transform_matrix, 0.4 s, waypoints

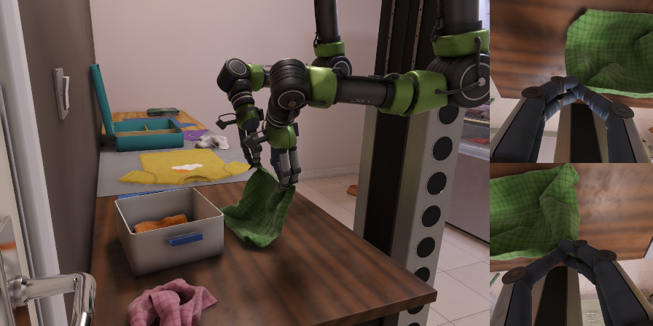R 300 -109 158, -17 0 -99, 1 -100 0, 0, tips 0 -15 142, 12 -6 143, -12 -6 142. L 297 99 158, -17 0 -99, 3 -100 0, 0, tips 0 11 144, 12 0 145, -12 2 144. Base. Camera 627 792 425, -31 -91 -28, -95 32 1
right matrix: 0.985 0.010 -0.170 0.300 0.010 -1.000 -0.001 -0.109 -0.170 -0.001 -0.985 0.158; gripper: 0.000; thumb: 0.000 -0.015 0.142; index: 0.012 -0.006 0.143; middle: -0.012 -0.006 0.142
left matrix: 0.985 0.027 -0.168 0.297 0.027 -1.000 -0.005 0.099 -0.168 0.000 -0.986 0.158; gripper: 0.000; thumb: 0.000 0.011 0.144; index: 0.012 0.000 0.145; middle: -0.012 0.002 0.144
base: 0.000 0.000 0.000

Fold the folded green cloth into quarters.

right matrix: 0.994 0.020 -0.106 0.200 0.020 -1.000 -0.002 -0.112 -0.106 -0.001 -0.994 0.128; thumb: 0.000 0.007 0.131; index: 0.012 -0.022 0.133; middle: -0.012 -0.018 0.134
left matrix: 0.994 0.023 -0.106 0.197 0.022 -1.000 -0.003 0.098 -0.106 0.001 -0.994 0.127; thumb: 0.000 -0.016 0.128; index: 0.012 0.021 0.133; middle: -0.012 0.016 0.135
